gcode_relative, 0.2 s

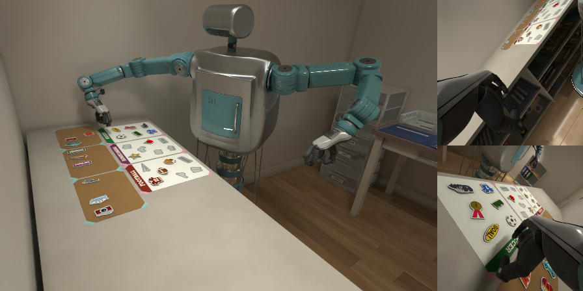R 312 -577 30, -1 0 -100, 14 99 0, 29, tips 16 16 107, 16 77 107, 6 43 74. L 273 459 132, 0 0 -100, -77 64 0, 28, tips 16 -17 107, 16 -76 107, 6 -44 75. Base. Camera 1115 546 535, -80 -44 -41, -51 86 7

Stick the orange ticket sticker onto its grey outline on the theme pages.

T1 G91 G1 X22.1 Y-7.3 Z-2.4 A-0.2 B-0.1 C-5.7 S29.3
T2 G91 G1 X0.0 Y0.0 Z0.0 A0.0 B0.0 C0.0 S28.3
